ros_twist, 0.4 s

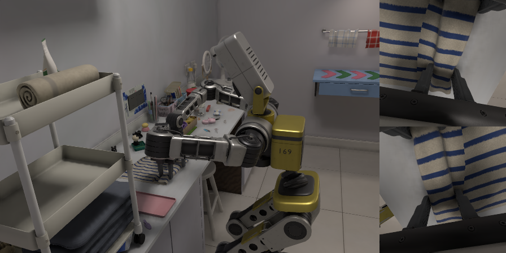R 409 7 778, 1 0 -100, 100 -6 1, 47. L 416 119 777, 0 0 -100, -100 6 0, 35. Base. Camera -159 1219 1492, 35 -86 -37, -93 -36 -6

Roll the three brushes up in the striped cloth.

right_twist: {linear: {x: -0.001, y: -0.002, z: -0.003}, angular: {x: 0.01, y: 0.01, z: 0.00}}
right_gripper: {position: 0.037}
left_twist: {linear: {x: -0.001, y: 0.003, z: -0.002}, angular: {x: 0.00, y: 0.00, z: -0.03}}
left_gripper: {position: 0.050}
cmd_vel: {linear: {x: 0.000, y: 0.000}, angular: {z: 0.000}}
